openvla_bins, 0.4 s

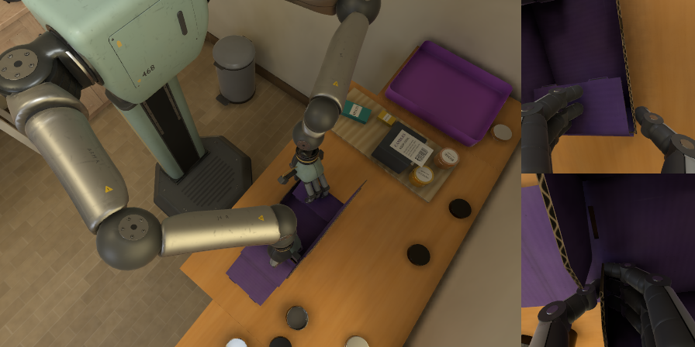R 72 240 911, 12 47 87, 70 -67 26, 0, tips 0 -12 144, 23 3 143, 0 3 146, -23 3 144. L 135 38 933, 9 56 82, -54 -67 51, 62, tips 0 42 145, 23 -39 147, 0 -38 147, -23 -54 146. Base. Camera 957, 0 -36 -93

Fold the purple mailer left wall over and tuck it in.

128 128 128 129 128 128 0 128 128 128 128 128 128 128 128 128 128 128 128 127 134 139 160 129 163 104 128 122 127 128 132 128 128 132 127 128 128 128 128 128 128
